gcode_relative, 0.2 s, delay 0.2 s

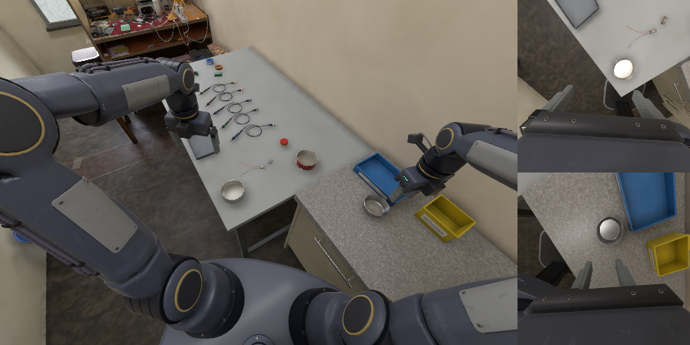R 408 -331 185, -1 0 -100, 42 -91 0, 43. L 430 282 238, 0 0 -100, 0 -100 0, 110. Camera 43 14 710, 57 11 -82, 20 -98 0

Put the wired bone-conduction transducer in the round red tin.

T1 G91 G1 X19.6 Y47.7 Z-12.3 A0.3 B0.2 C10.7 S30.0
T2 G91 G1 X0.0 Y0.1 Z0.0
